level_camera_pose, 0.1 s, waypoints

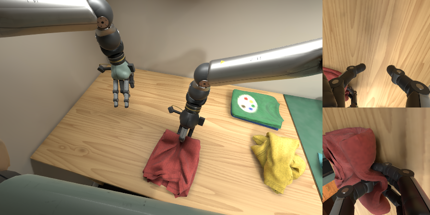R 91 563 260, -19 89 -42, 38 46 80, 0, tips 0 -2 140, 23 1 142, 0 15 147, -23 0 142. L -142 447 449, 13 99 -3, 17 0 98, 41, tips 0 30 145, 23 -103 129, 0 -29 147, -23 -103 129. Base. Head 10 52. Camera 600, 0 79 61, 100 0 0
R523641315481589458538546580000t500500500i500500500m500500500r500500500 L465612362513599497517500598041t500500500i500500500m500500500r500500500 B500500500 E500500

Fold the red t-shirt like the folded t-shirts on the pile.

R523631315481588457538547580000t500516490i500495499m500480492r500496498 L465612362513599497517501598041 E497500
